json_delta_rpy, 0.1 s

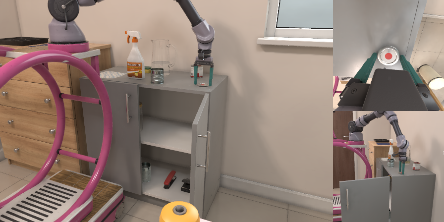R 599 -630 815, 0 0 -100, 0 -100 0, 69. Camera -766 -1033 1172, 86 39 -34, 41 -91 0

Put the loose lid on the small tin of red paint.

{"arm": {"position": {"x": 0.7, "y": 0.4, "z": 14.7}, "grip": 0.74}}
